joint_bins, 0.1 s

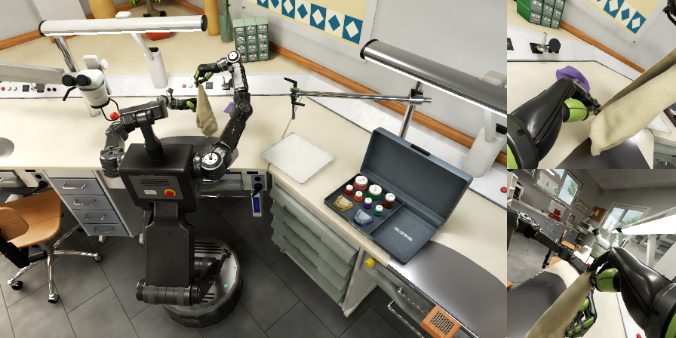R joints 99 20 -60 38 144 -100 -56, 523 -77 330, -27 54 -80, -13 80 58, 0, tips 13 59 117, 23 51 123, 4 42 118, -10 43 56, -22 42 51. L joints 75 26 -69 74 120 -44 24, 558 -62 142, -42 -81 -42, -89 46 1, 0, tips 16 -45 125, 26 -50 126, 6 -47 125, -10 -42 56, -22 -42 51. Torso joints 357. Base. Camera -938 -536 1235, 69 10 -71, 8 -99 -6

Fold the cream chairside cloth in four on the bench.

128 128 128 128 127 129 129 0 128 128 128 128 128 128 128 128 128 128 128 128 128 128 128 129 131 127 131 126 130 129 0 128 128 128 128 128 128 128 128 128 129 127 128 128 128 128 128 128 128 128
